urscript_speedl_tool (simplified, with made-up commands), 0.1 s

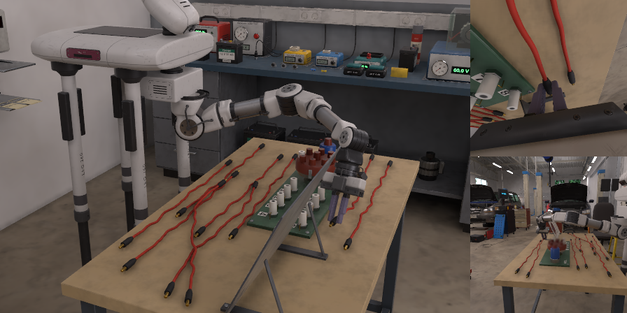R 278 694 1357, -23 89 -39, 84 -2 -55, 14. Base. Camera 1566, 0 35 94, 100 0 0

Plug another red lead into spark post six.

speedl(in_tool([0.018, -0.073, -0.071, 0.30, 0.13, 0.66]), a=5)
rq_move(255)
set_base([0.000, 0.000, 0.00])
